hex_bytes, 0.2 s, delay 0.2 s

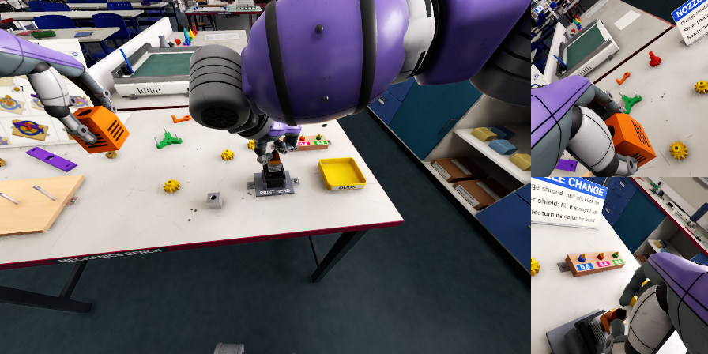R 24 280 310, 5 100 6, 74 -8 67, 11, tips 18 29 106, 18 65 108, 6 44 71, -10 40 64. L -281 171 266, 0 100 0, 12 0 -99, 45, tips 15 -18 125, 24 -78 126, 6 -78 125, -10 -44 55. Camera 378, 0 75 66, 100 0 0

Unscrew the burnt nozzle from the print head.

7F07FC8167F5796C56F3F8008448038017C0800800800800800800800800800800800800800B18800800800800800800800800800800800800
